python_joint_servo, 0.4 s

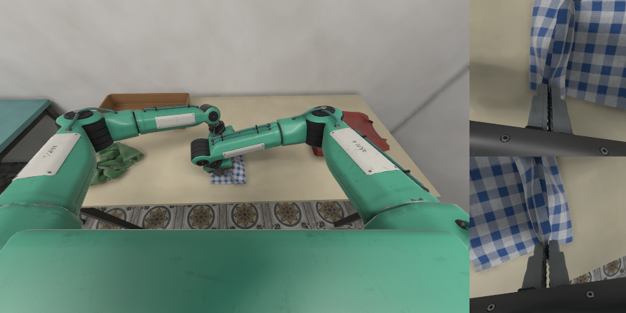R joints 76 3 -104 97 66 -102 96, 469 26 887, 18 -40 -90, -1 -92 40, 5. L joints 76 26 -97 85 100 -62 -129, 582 22 885, -18 -39 -90, 1 92 -40, 3. Torso joints 705. Base. Head 0 55. Camera 129 2 1485, 57 0 -82, 0 -100 0
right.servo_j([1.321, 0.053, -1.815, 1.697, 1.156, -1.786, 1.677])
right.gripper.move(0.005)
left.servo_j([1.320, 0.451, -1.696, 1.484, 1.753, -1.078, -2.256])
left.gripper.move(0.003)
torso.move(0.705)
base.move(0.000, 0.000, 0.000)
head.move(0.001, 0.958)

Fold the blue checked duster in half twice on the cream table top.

right.servo_j([1.327, -0.088, -1.905, 1.530, 1.210, -1.791, 1.666])
left.servo_j([1.240, 0.533, -1.658, 1.481, 1.796, -1.010, -2.406])
left.gripper.move(0.004)
